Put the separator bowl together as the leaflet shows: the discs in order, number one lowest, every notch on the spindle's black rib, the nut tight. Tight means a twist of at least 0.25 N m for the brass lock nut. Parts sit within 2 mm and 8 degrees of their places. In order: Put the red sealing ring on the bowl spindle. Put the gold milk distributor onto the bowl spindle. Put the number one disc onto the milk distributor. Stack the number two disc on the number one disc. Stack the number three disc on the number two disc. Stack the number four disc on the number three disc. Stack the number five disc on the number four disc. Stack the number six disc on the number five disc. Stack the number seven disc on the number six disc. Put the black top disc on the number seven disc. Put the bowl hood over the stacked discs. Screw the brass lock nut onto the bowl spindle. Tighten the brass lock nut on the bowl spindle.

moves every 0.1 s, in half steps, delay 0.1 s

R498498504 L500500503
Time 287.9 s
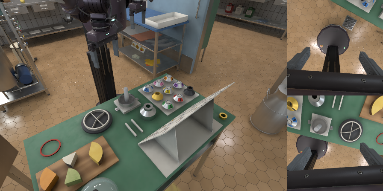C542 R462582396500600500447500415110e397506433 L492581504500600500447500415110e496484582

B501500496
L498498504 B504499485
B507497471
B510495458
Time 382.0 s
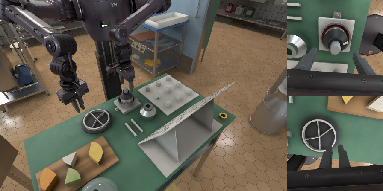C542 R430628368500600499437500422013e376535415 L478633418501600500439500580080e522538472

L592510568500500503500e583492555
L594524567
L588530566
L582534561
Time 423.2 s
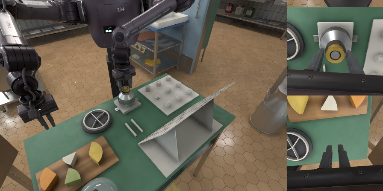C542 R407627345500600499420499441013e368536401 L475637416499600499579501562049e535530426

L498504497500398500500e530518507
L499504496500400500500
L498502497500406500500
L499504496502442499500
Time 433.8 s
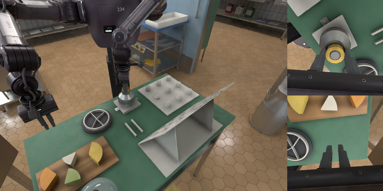C542 R407627344500600499420499441013e368536401 L476638416500600501484501401040e521514431

L496502498500586500500
L496502498500568500500
L496502498500552500500
L496502498500540500500
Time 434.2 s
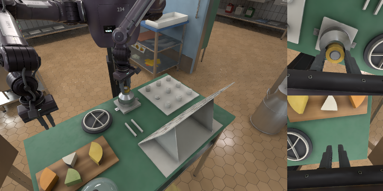C542 R407627344500600499420499441013e368536401 L476638416500600501435501424040e517511432

L496502498500524500500
L498502497500512500500
hold
L498502497
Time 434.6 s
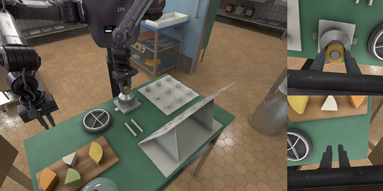C542 R407627345500600499420499441013e368536401 L475638416500600500423500436040e516510433

hold
hold
L498502497500504500516
hold
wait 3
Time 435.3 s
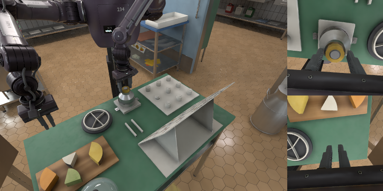C542 R407627345500600499420499441013e368536401 L475638416500600500422500437056e516510433

hold
L499488496
L499458496
L516436498500500500524
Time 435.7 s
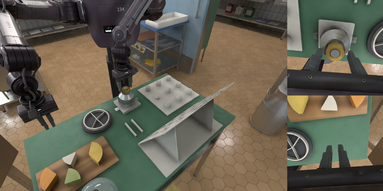C542 R407627344500600499420499441013e368536401 L475635416500600500422500438056e516509434

L548432501e566438573
L578446503e596458573
L599470505e635498561
L612486505e655530558
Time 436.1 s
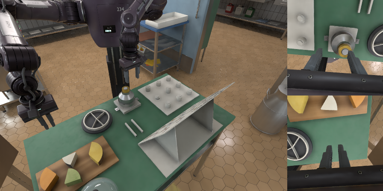C542 R407627345500600499420499441013e368536401 L488621417500600500422500438063e528500445

L615492505e655546568
L599494505e633552572
L574494504e602552568
L544496502e570538555
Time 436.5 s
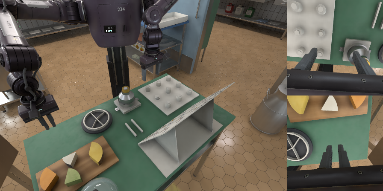C542 R408627344500600499420499441013e368536401 L512618419499600500422499438080e557509455

L519500498e539520538
hold
hold
hold
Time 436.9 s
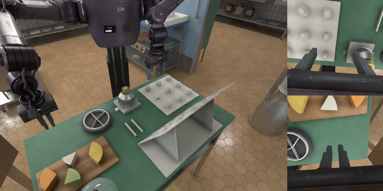C542 R407627345500600499420499441013e368536402 L516618419500600500422500438080e563513458

hold
hold
L501500494
hold
L501502494
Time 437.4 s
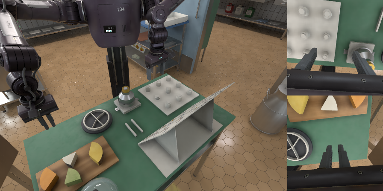C542 R407627345500600499420499441013e368536401 L516618419500600500422500438080e563513458

hold
hold
hold
hold
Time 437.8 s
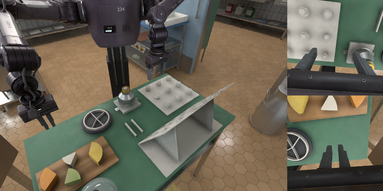C542 R407627345500600499420499441013e368536401 L517618419500600500422500438080e563513458

hold
hold
hold
hold
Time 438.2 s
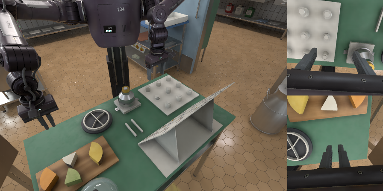C542 R407627345500600499420499441013e368536401 L517618419500600500422500438080e563513458

done
